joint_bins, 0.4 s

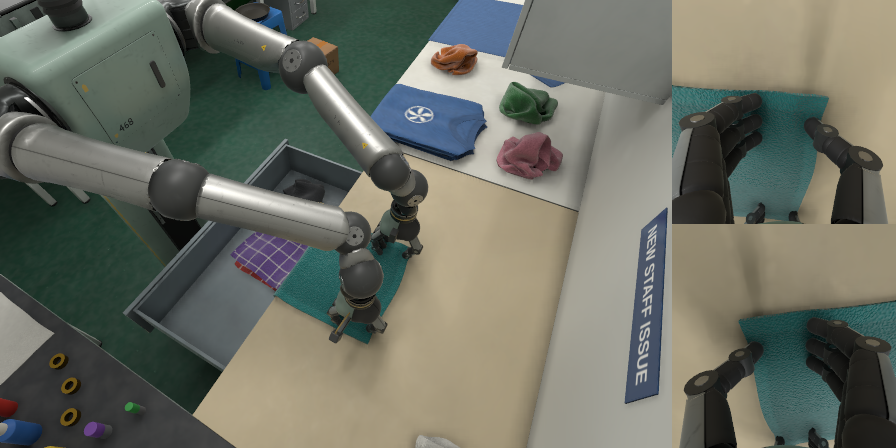R joints 88 -10 -144 24 -59 48 -41, 698 -89 799, -3 2 -100, -100 1 3, 44, tips 0 -31 144, 23 32 146, 0 31 146, -23 31 146. L joints 91 -2 -135 34 -61 39 -44, 694 126 800, -3 -2 -100, 100 0 -3, 44, tips 0 31 144, 23 -31 147, 0 -31 146, -23 -31 146. Torso joints 691. Base. Camera 832 -357 1592, -32 49 -81, 87 49 -4

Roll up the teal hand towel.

132 132 130 140 135 124 136 1 128 139 124 128 119 126 128 117 126 128 118 126 126 125 123 122 129 134 128 0 128 116 124 128 138 126 128 138 126 128 138 126 131 128 128 128
